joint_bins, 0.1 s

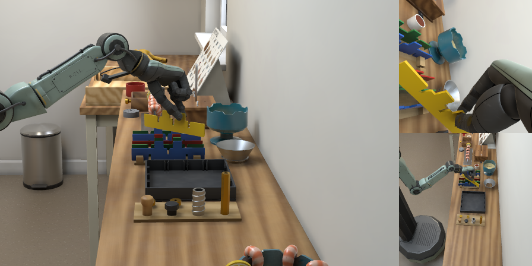R joints -29 4 115 -7 -65 -30, 589 245 154, 48 -20 -85, 62 77 17, 0, tips 20 45 148, 23 62 150, 8 53 76, -14 51 68. Torso joints 774. Camera 660 -1510 591, -1 96 -27, 100 2 2

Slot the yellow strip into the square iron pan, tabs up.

128 127 128 116 125 142 0 128 128 128 128 128 128 128 128 128 128 128 128 128
